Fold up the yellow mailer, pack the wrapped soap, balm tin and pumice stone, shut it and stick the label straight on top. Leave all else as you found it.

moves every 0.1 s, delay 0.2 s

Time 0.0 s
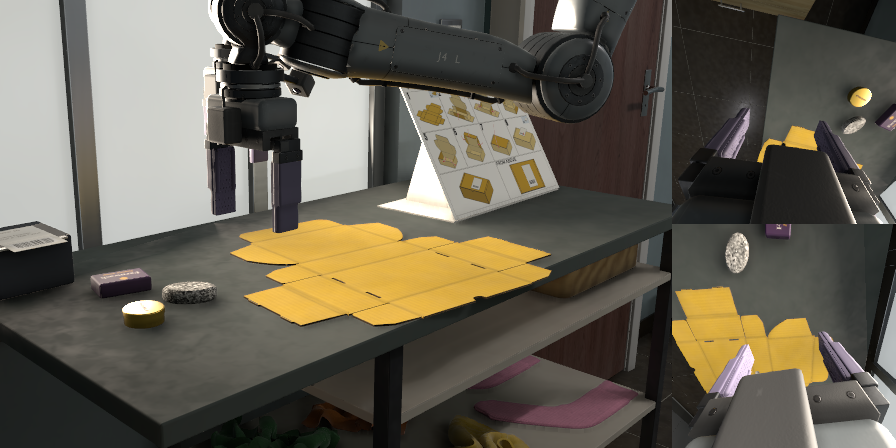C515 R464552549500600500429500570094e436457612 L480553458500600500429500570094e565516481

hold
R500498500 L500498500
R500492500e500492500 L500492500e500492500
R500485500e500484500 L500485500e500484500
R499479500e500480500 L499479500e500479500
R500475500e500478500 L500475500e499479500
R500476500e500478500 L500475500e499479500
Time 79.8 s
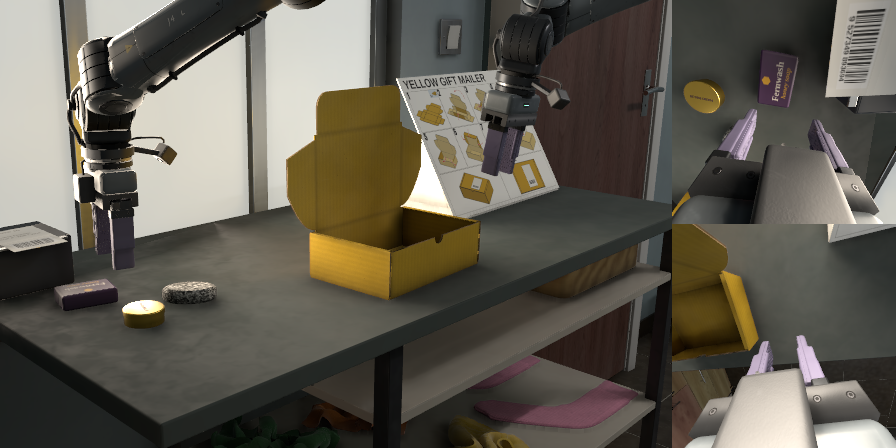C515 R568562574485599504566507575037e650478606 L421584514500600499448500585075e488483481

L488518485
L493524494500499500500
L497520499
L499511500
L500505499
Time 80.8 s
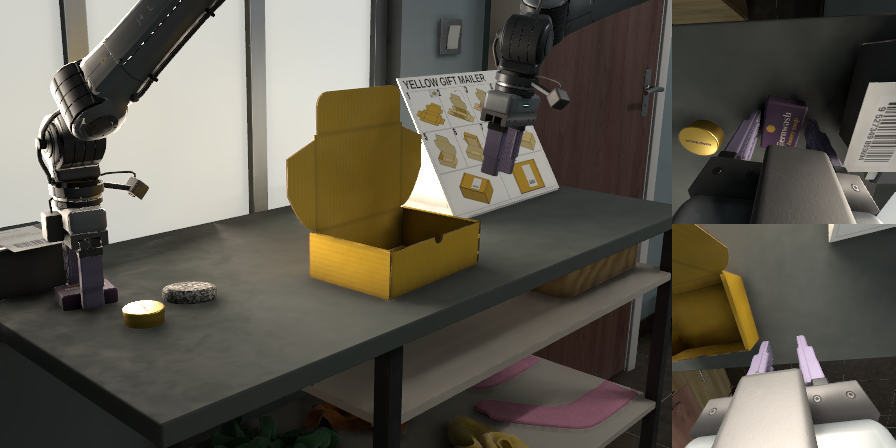C515 R568562574485599504566507575037e650478606 L416594507500600500446500584065e475475491

hold
hold
hold
L500500501
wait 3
L500500500500500500493
hold
hold
L500500500500500500493
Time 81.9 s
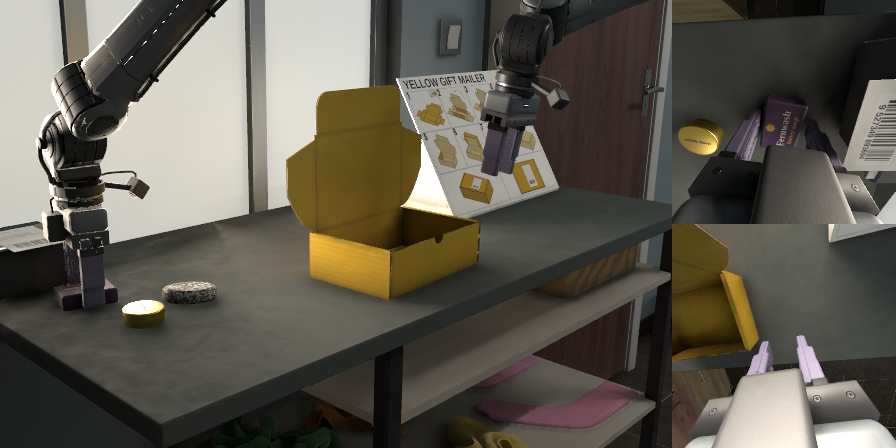C515 R568562574485599504566507575037e650478606 L416594508500600500446500584065e475475491

L500500500500500500493
L500500500500500500493
L500500500500500500493
hold
hold
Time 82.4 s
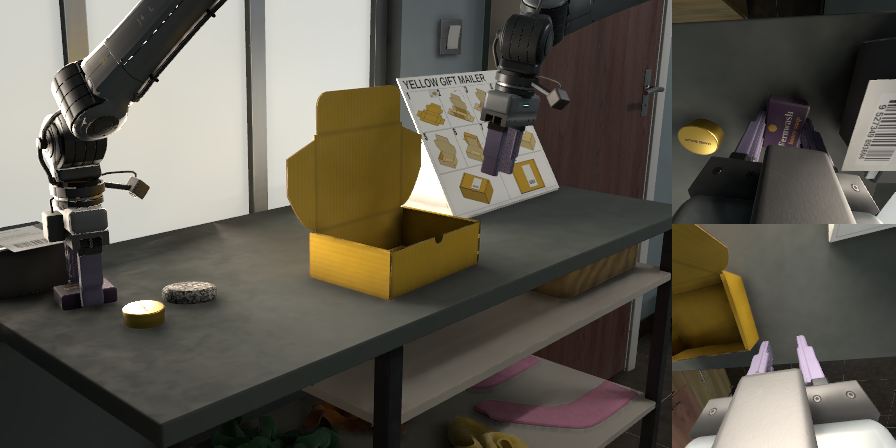C515 R568562574485599504566507575037e650478606 L416594508500600500446500584049e475475491

L500500500500500500493
L499492500500500500504e503503488
L501479500e512508471
L503469499
L510468498500501500500
L525471497500504500500
L541476493500508499500
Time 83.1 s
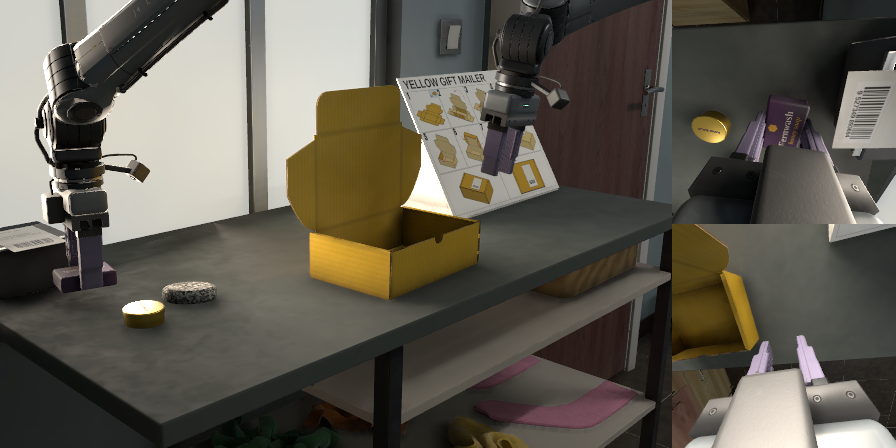C515 R568562574485599504566507575037e650478606 L417584508500600500446500584049e483479477

L550484491500511499500
L551489491500513500500
L552493491500513500500
L552494491500513499500
L552494492500513499500e531495470
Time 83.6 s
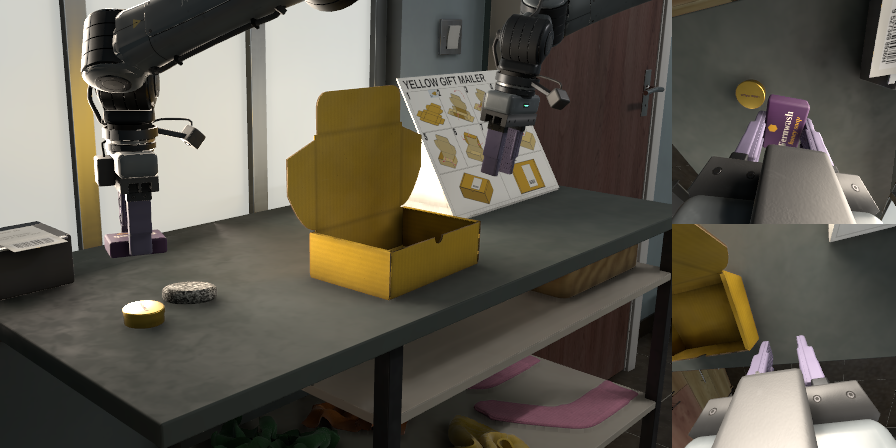C515 R568562574485599504566507575037e650478606 L441574504499600500463500593049e505484459

L552494492500513500500
L552494492500513500500
L552494495500513499500
L551495501500513499500
L550497509500513500500
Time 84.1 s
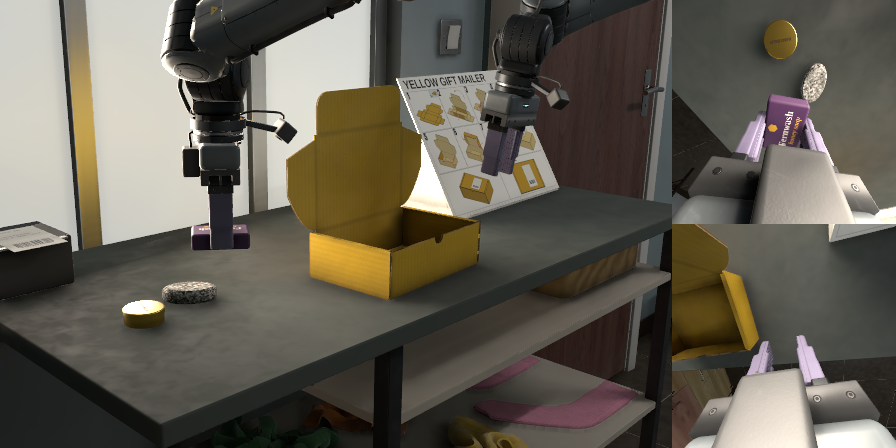C515 R568562574485599504566507575037e650478606 L470571500500600500488500599049e522479443

L547498519500513500500
L543499528501513500500
L538501536501513500500e492503505
L535502539500513500500e486508513
L533502541500513500500
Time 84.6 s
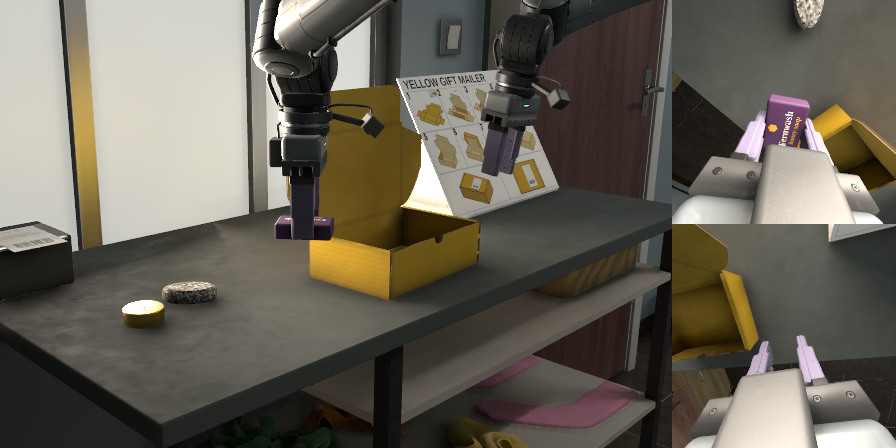C515 R568562574485599504566507575037e650478606 L496570510500600500513500599049e525476439

L533503541500513500500
L533503541500513499500
L533502541500513499500
L533502542501513500500
L533502541501513500500
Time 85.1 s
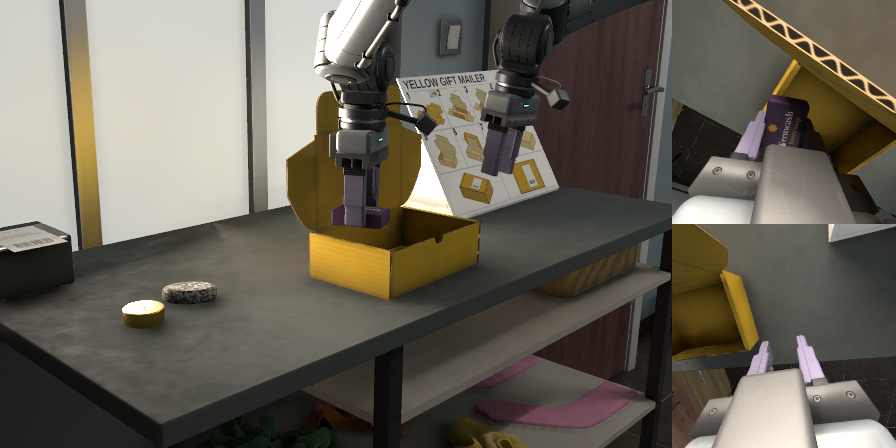C515 R568562574485599504566507575037e650478606 L516571535500600499540500592049e519484453

L533502541500513500500
L531502538500513500500
L523501529500513500500
L514500517500511499500
L506500507
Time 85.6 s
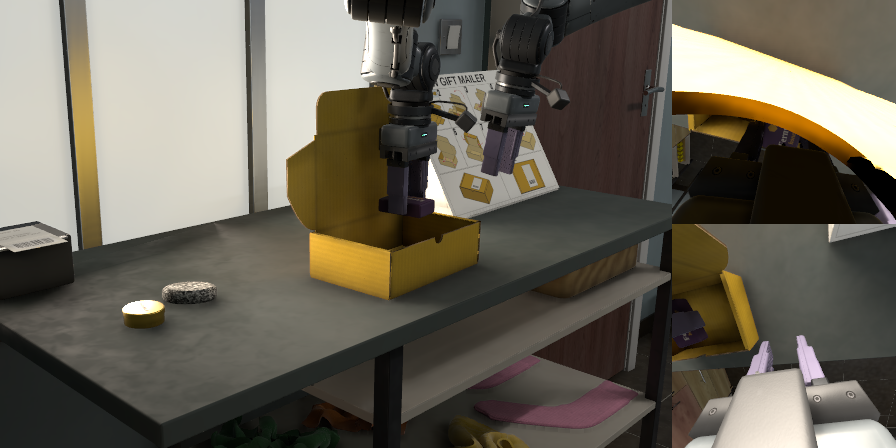C515 R568562575485599504566507575037e650478606 L532573554499600500559500580049e516490472

Le496500504
hold
hold
L501500500500500500500
hold
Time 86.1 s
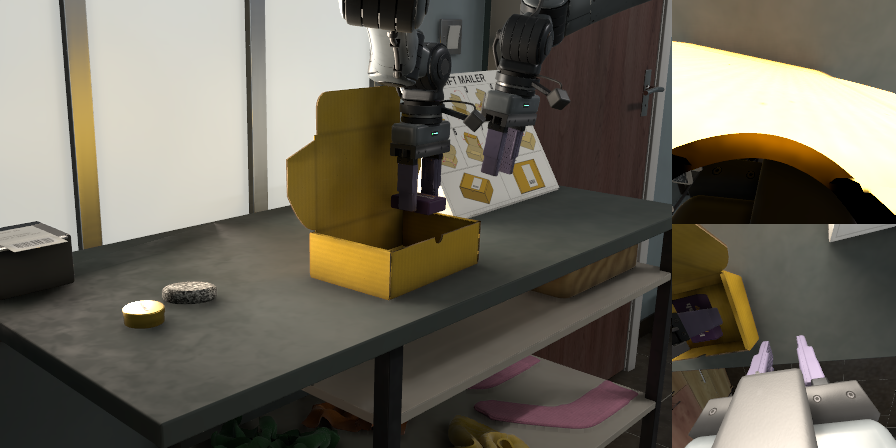C515 R568562574485599504566507575037e650478606 L534573557500600500565500576049e515491475

hold
L500517500
L500536500
L498542500
L499538500
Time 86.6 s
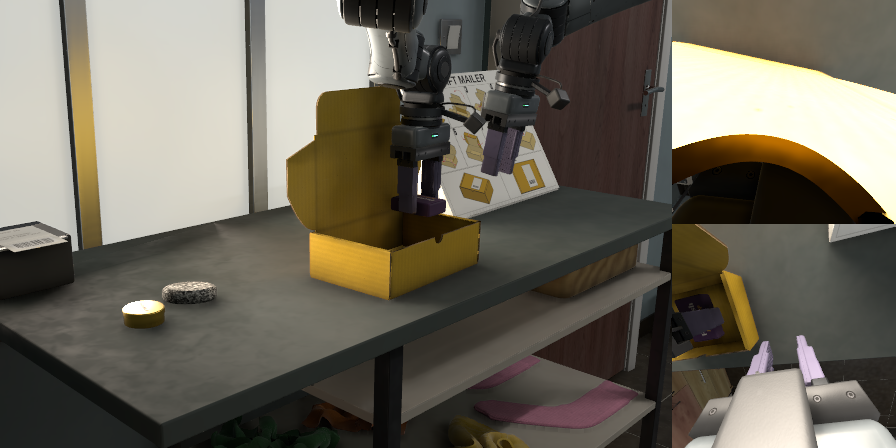C515 R568562574485599504566507575037e650478606 L534581557500600500565500576049e513491479

L500526500
L500513500500500500510
L499505500500500500508
hold
hold
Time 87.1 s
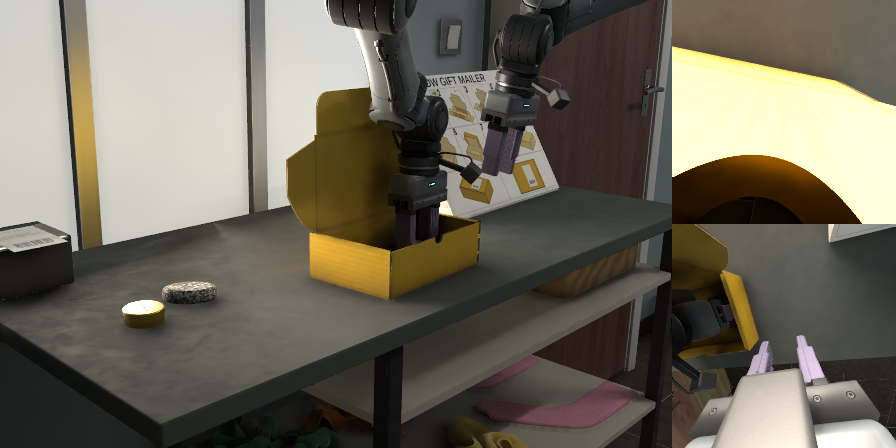C515 R568562574485599504566507575037e650478606 L534593557500600500565500576049e512491485

hold
hold
hold
hold
L500478500
L500455499
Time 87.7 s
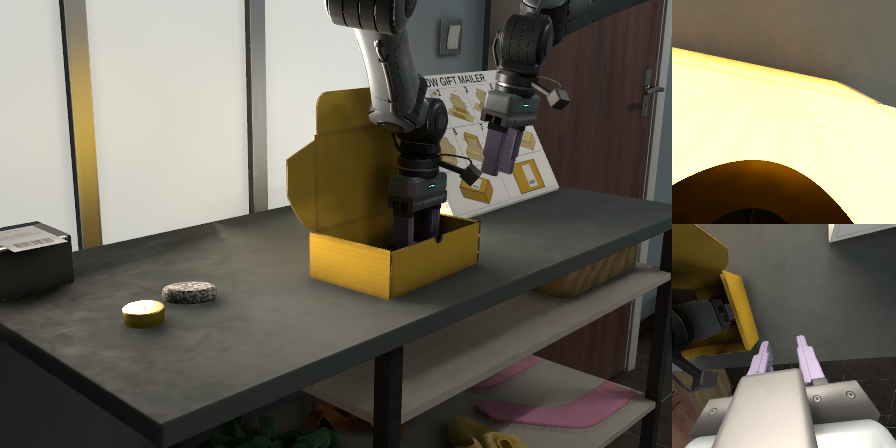C515 R568562574485599504566507575037e650478606 L534593558500600500565500576057e512491484

L495450494
L490455487
L480466476500502500500
L472479466500505500521
L467491460500506500500e497488464
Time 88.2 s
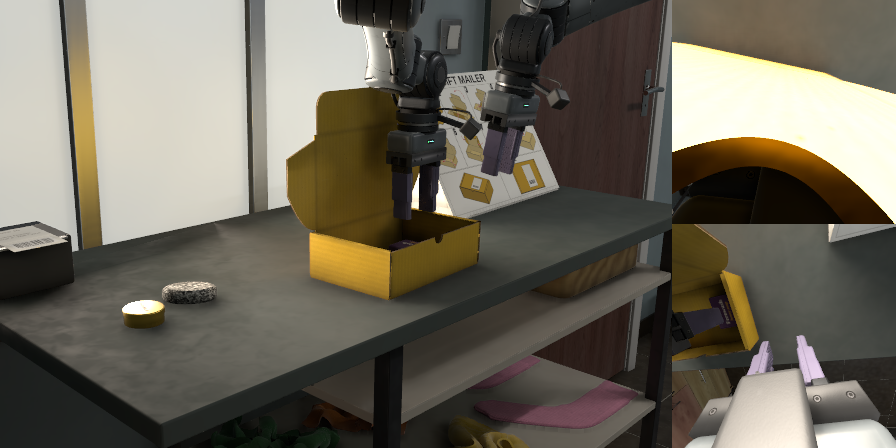C515 R568562575485599504566507575037e650478606 L530570552500600500566499575057e516489468

L467498459499506500500
L467501459499506501500
L467502459500506500500
L466502459500506500500e480479471
L467501459500506500500e476476473
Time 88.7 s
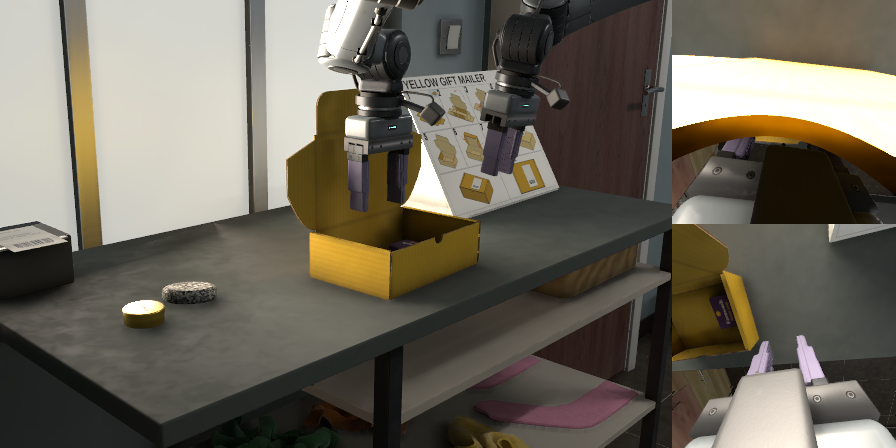C515 R568562574485599504566507575037e650478606 L512568529500600500574500567078e512481449

L467501460500507500500
L467502460500507500500
L465503462500506500500
L462504465500506500500
L459507471500506500500
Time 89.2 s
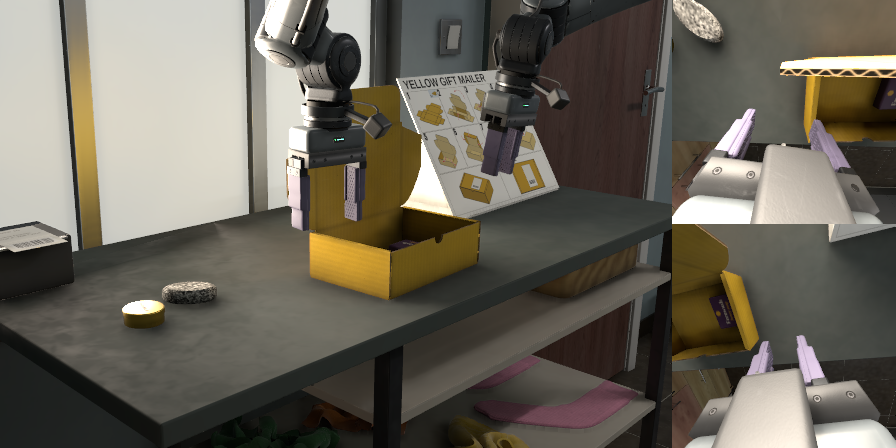C515 R568562574485599504566507575037e650478606 L495569509500600500581500558078e499467435

L456509476500506500500
L453511482500506500500
L452513487499506501500
L451514491499506501500
L451515493500506500500
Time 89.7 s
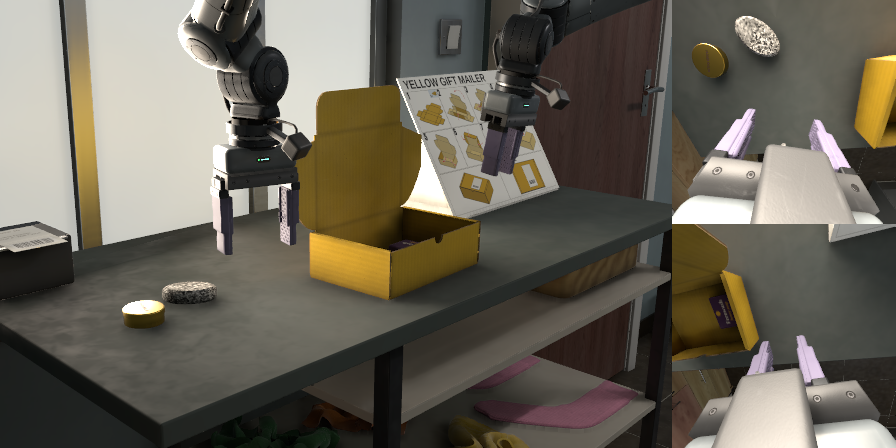C515 R568562574485599504566507575037e650478606 L468574494500600500588500547078e488460435

L451515493500506500500
L454514493500506500500
L463511494500506500500
L475508496500506500500
L488504498
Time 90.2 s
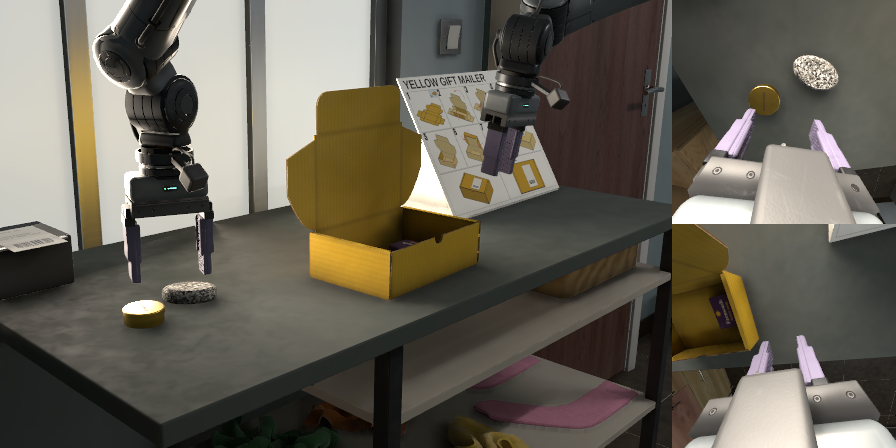C515 R568562574485599504566507575037e650478606 L445582491500600500593500537078e480464446

L497501499500501501500
L500500500
hold
L500503501
L500518501
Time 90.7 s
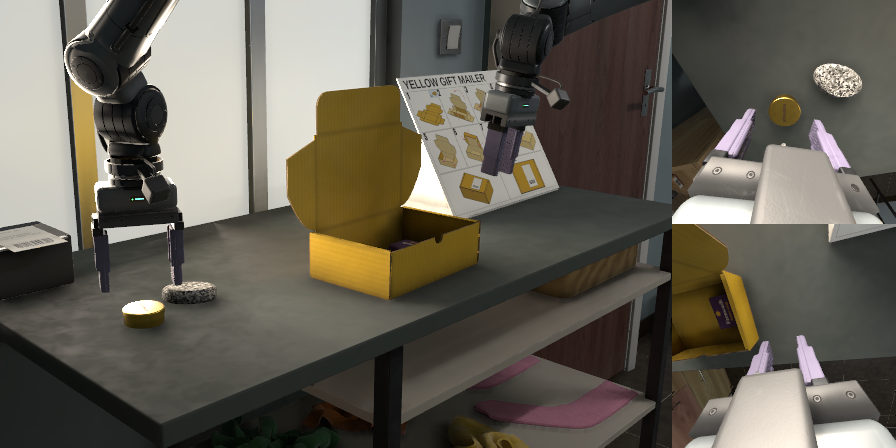C515 R568562574485599504566507575037e650478606 L440583490500600500594500533078e479464448

L500531501
L501526501
L500513500499500500500
L499504499
hold
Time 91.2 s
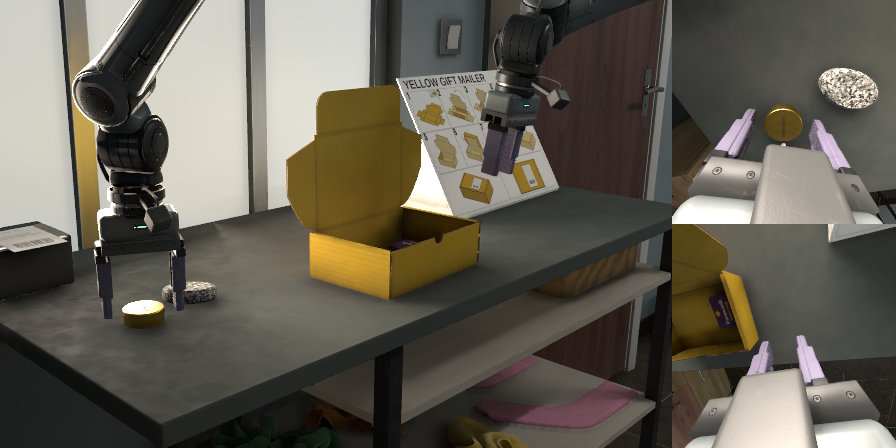C515 R568562575485599504566507575037e650478606 L440594490500600500594500533078e480470456

hold
hold
L500500500500500500493
hold
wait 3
L500500500500500500493
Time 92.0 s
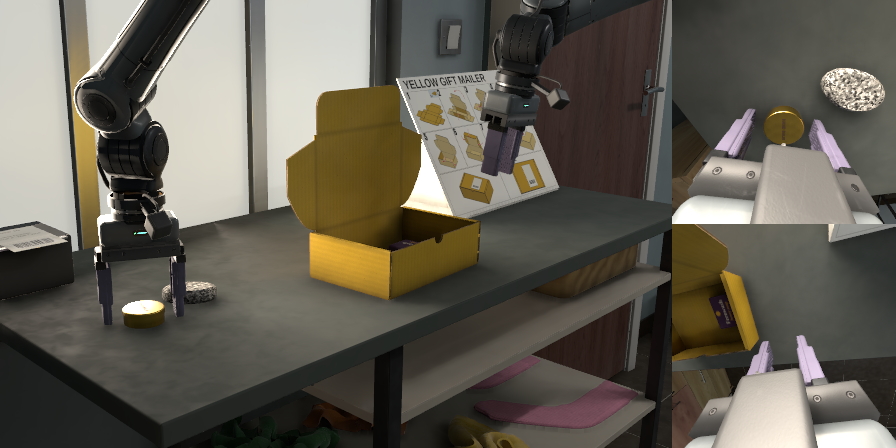C515 R568562574485599504566507575037e650478606 L440594490500600500594500533073e480471457

hold
L500500500500500500493
hold
L500500500500500500493
hold
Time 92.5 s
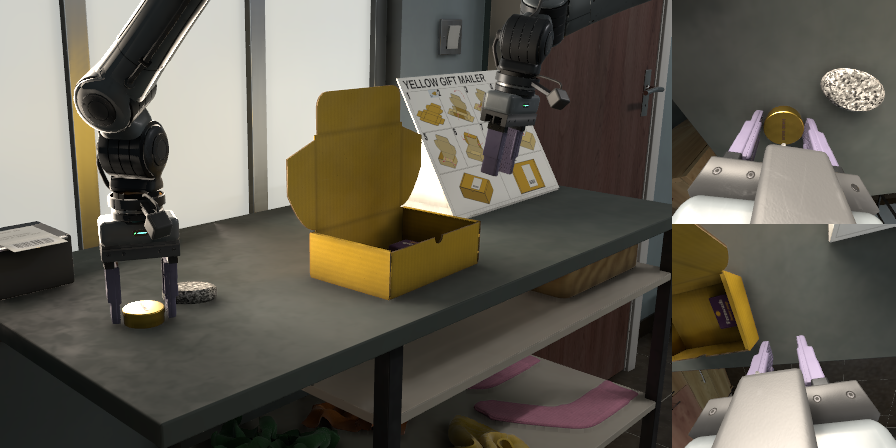C515 R568562574485599504566507575037e650478606 L440594490500600500594500533057e480471457

L500500500500500500493
hold
L500500500500500500493
L500497500500500500504
L501478500
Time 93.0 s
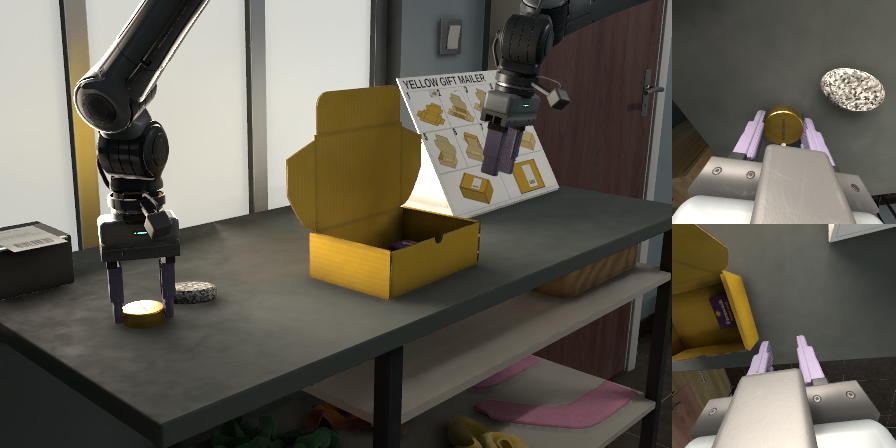C515 R568562574485599504566507575037e650478606 L440594490500600500594500533052e480471457

L505459500
L519458502500503500500
L536468506500506500500
L547479508500508499500
L550486507501508499500
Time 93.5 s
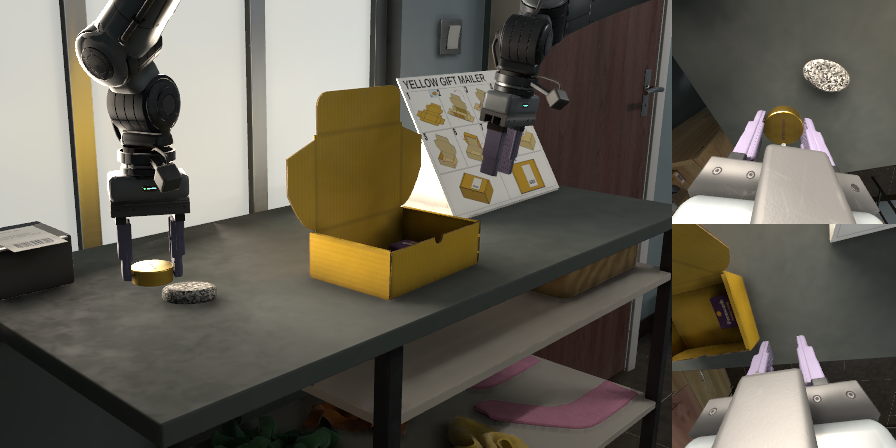C515 R568562574485599504566507575037e650478606 L451576492499600499596501527052e480460442

L551489508501508500500
L552491509500508500500
L551493512500508500500
L549494516500508499500
L547496522500508499500
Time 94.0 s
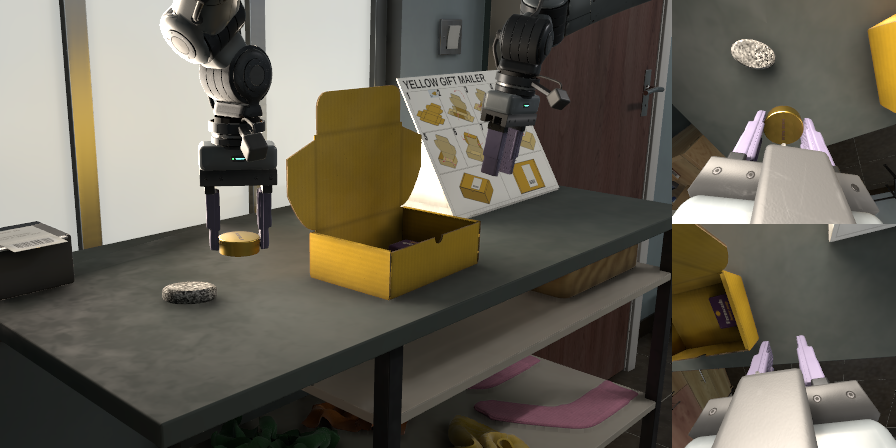C515 R568562574485599504566507575037e650478606 L479571498500600500599501512052e485457434

L543498528500508500500
L541500532500508500500
L539502536500508500500
L537503537500508500500
L536503538500507500500
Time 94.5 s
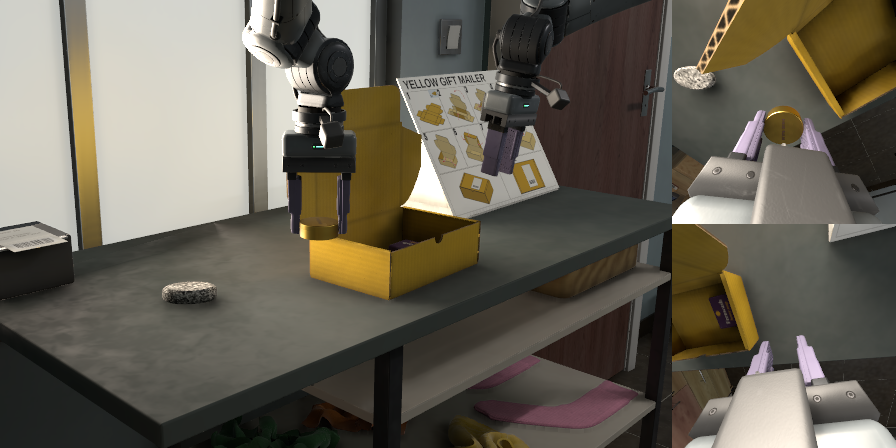C515 R568562574485599504566507575037e650478606 L500570513500600500600500498052e493468441

L535503538500507500500
L535503538500508500500
L536503538500508499500
L534503536500508499500
L527502529500508500500
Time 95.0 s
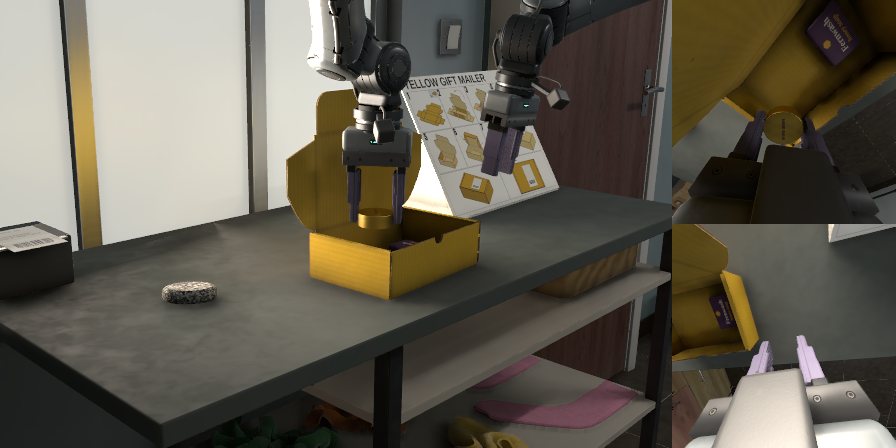C515 R568562574485599504566507575037e650478606 L522572536500600499598500482052e502482457

L518501519500507500500
L509501509501505500500
hold
L499500499500500500500
hold
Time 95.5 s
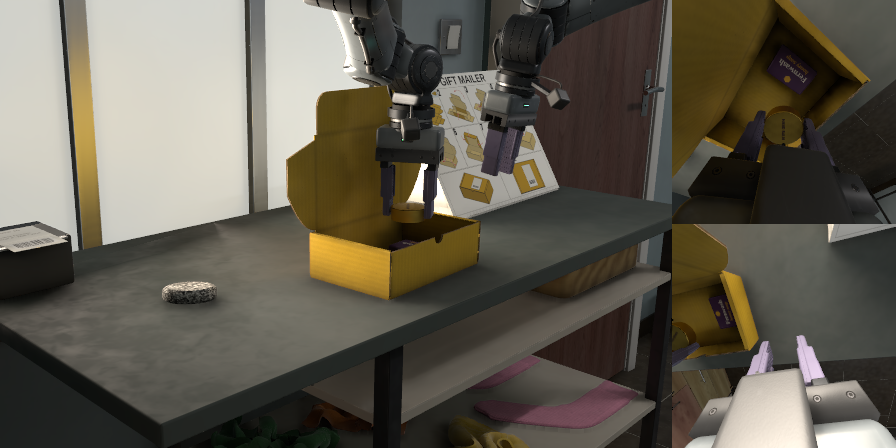C515 R568562574485599504566507575037e650478606 L529573543500600500596500473052e504486466

hold
L500518500
L501536500
L500542500
L500539500
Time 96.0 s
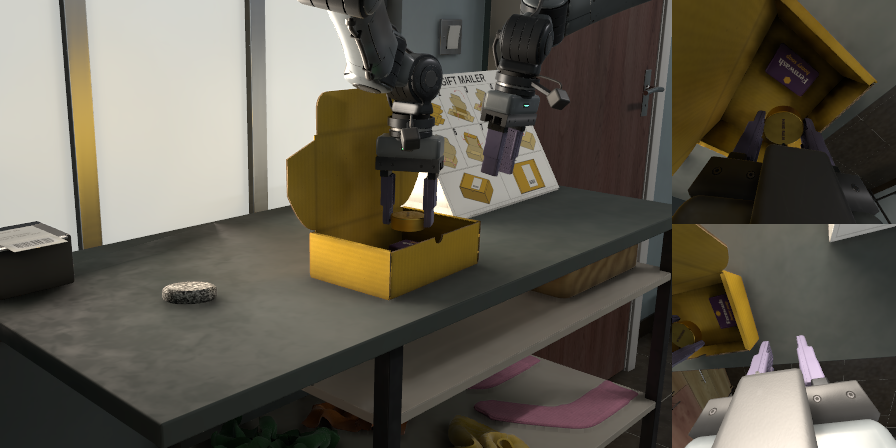C515 R568562574485599504566507575037e650478606 L529581543500600499596500473052e502486470

L499526499
L500513500500500500510
L500505500500500500508
hold
L500500499
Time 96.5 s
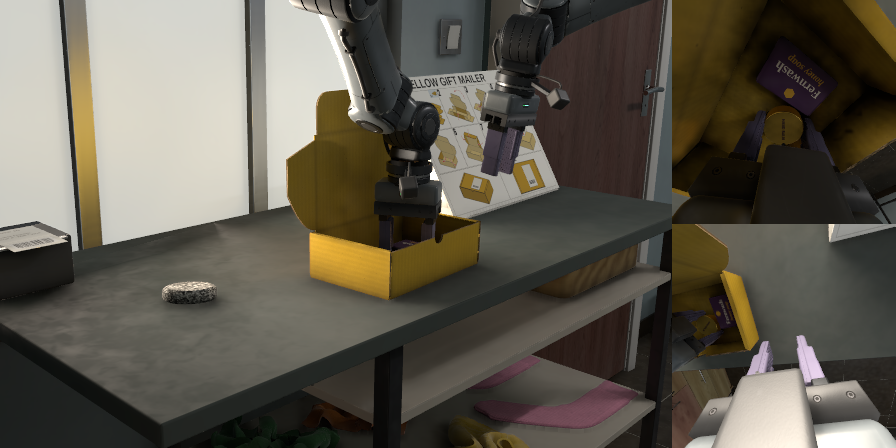C515 R568562574485599504566507575037e650478606 L529593543500600500596500473052e502488475

hold
hold
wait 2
L500478500
L500456499500499500500
L495450495500498500500e501494475
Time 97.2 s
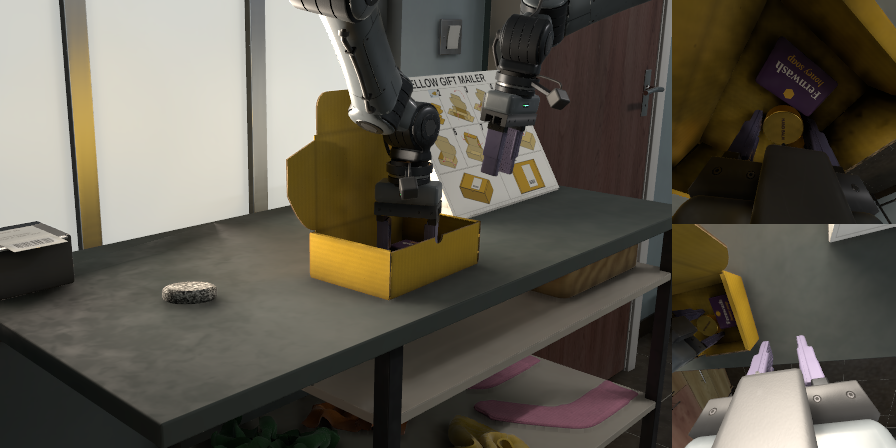C515 R568562575485599504566507575037e650478606 L529590543500600500596500473060e501487473

L490455490500495500500
L479466480500486500500
L471479469500476500514
L466491463499472500500
L464498462499471500500
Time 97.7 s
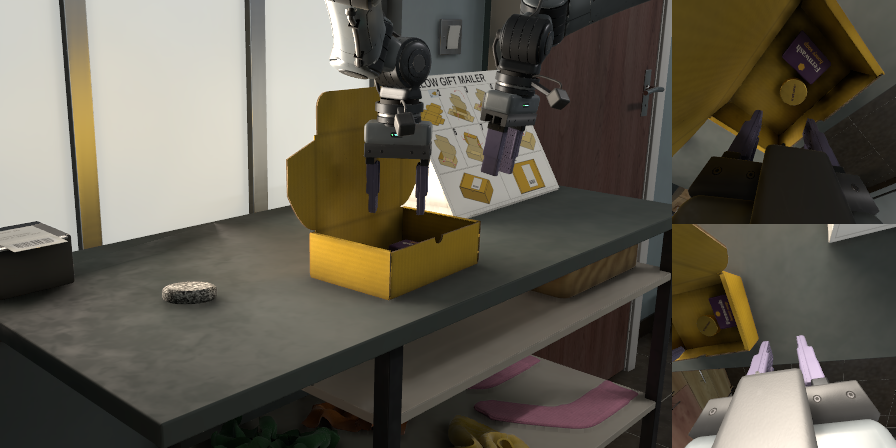C515 R568562574485599504566507575037e650478606 L521569534500600500600500494060e506482455

L464501462500471501500
L465501463500471501500
L464501463500471500500
L464502465500472500500
L461504468500472501500e507492488
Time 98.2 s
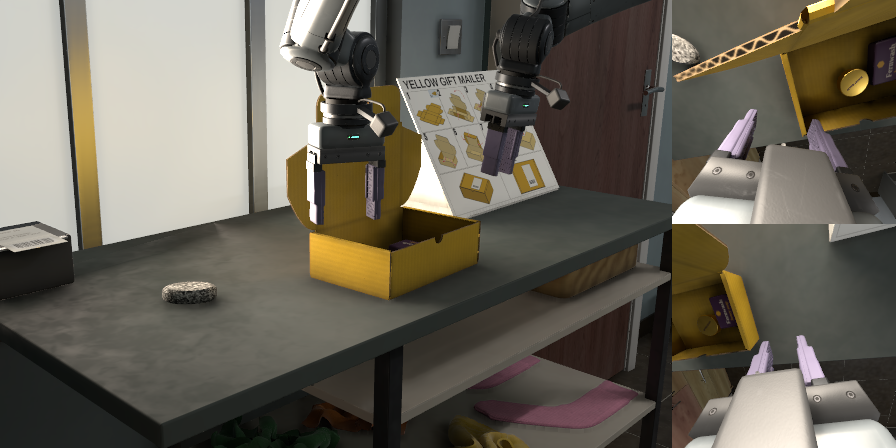C515 R568562574485599504566507575037e650478606 L501568513500600500588500548074e512474438

L458507474500472501500e505498496
L454510485500472500500e504508510
L454513496500472500500e500516521
L453515506500471500500
L454517512499471500500
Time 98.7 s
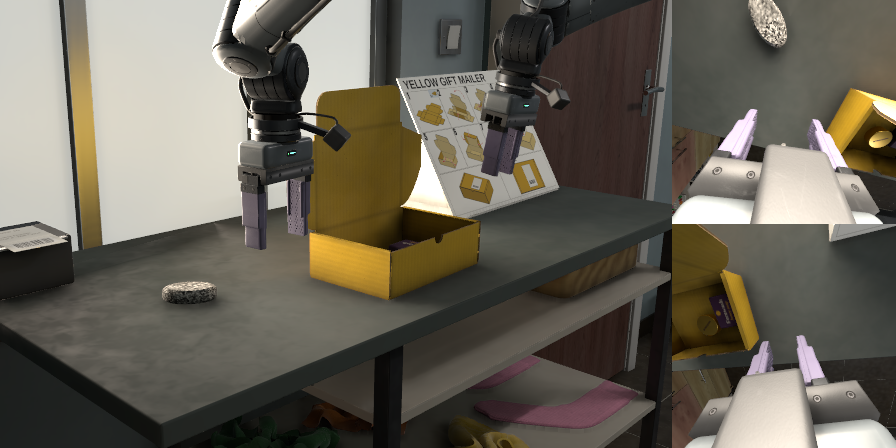C515 R568562574485599504566507575037e650477606 L475574502500600500545500589074e515475439

L455518516499472500500
L457517517500472501500
L466513513500472501500
L477509508500474501500
L489504504500484501500
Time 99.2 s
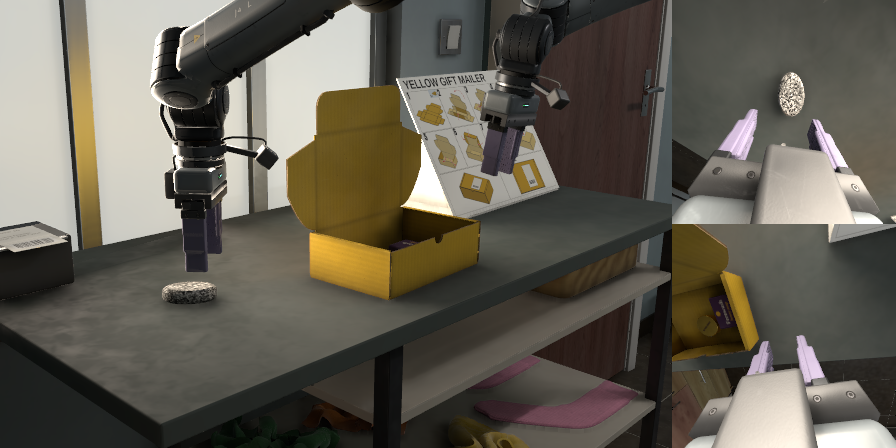C515 R568562575485599504566507575037e650478606 L454582509500600500496500600074e509485460

L497501501
hold
hold
L500518501500501500497
L499533502
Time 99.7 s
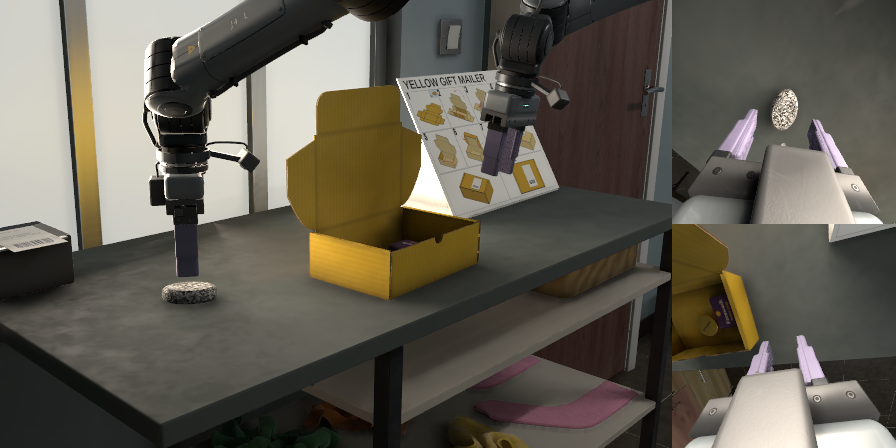C515 R568562574485599504566507575037e650478606 L451583510500600500482500598074e509486463

L499526501500501500500
L499512499
L500505499
hold
hold
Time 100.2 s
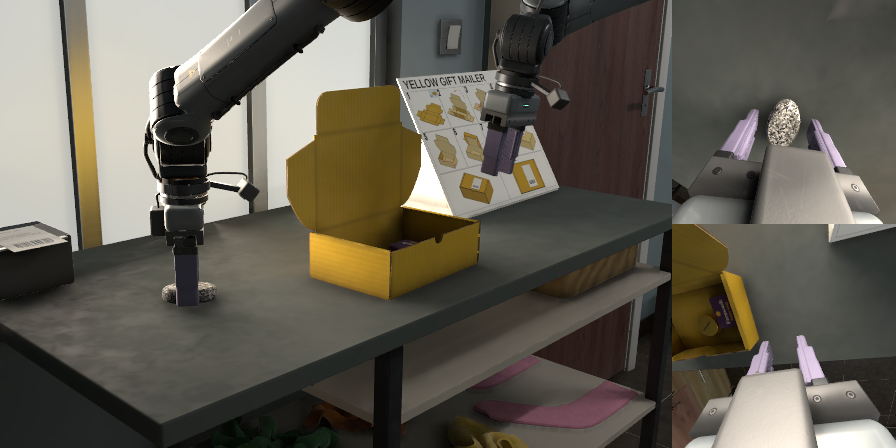C515 R568562574485599504566507575037e650478606 L451594510500600500484500599071e505486466

hold
hold
hold
L500500500500500500493
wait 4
L500500500500500500493
hold
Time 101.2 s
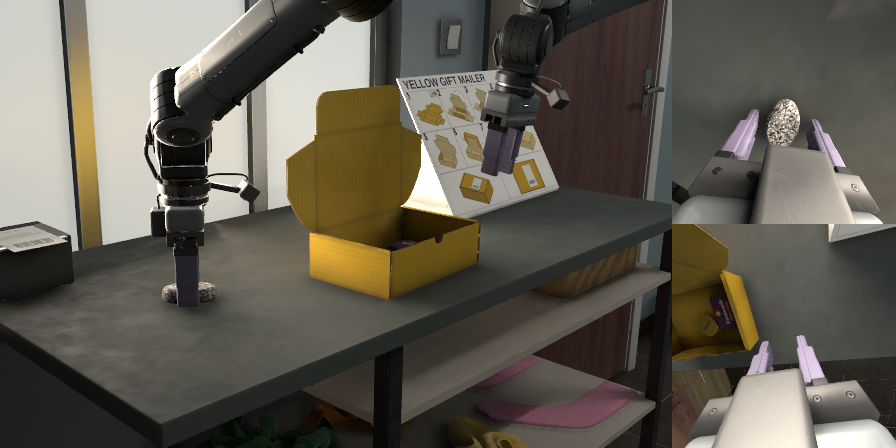C515 R568562574485599504566507575037e650478606 L451594511500600500484500599064e505487466

L500500500500500500493
hold
L500500500500500500493
hold
L500500500500500500493
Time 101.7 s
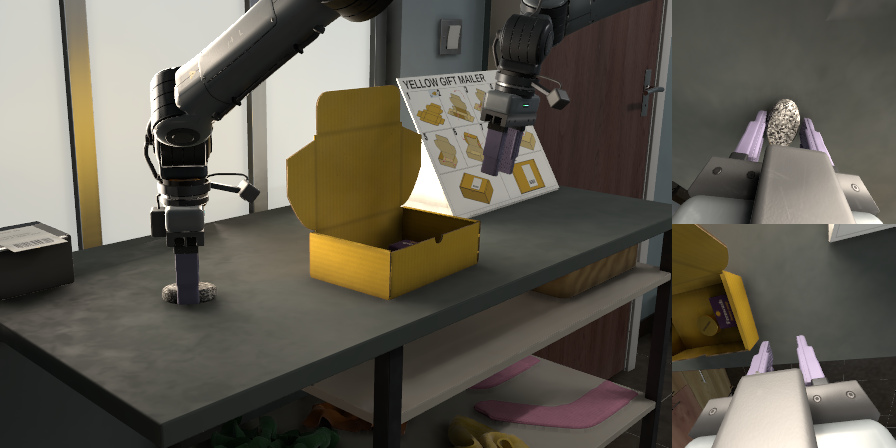C515 R568562574485599504566507575037e650478606 L451594511500600500484500599044e505487466

hold
L500500500500500500493
L500489500500501500504
L502468500
L509459496500504500500
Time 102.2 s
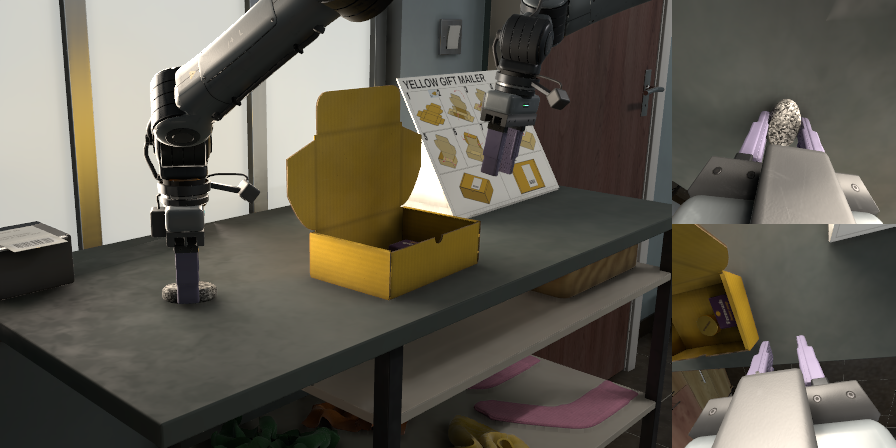C515 R568562575485599504566507575037e650478606 L451592511500600500484500599043e505486465

L523463490500510500500e520496476
L535472486500513499500
L541480484499514499500
L545486485500514500500
L547489487500514500500
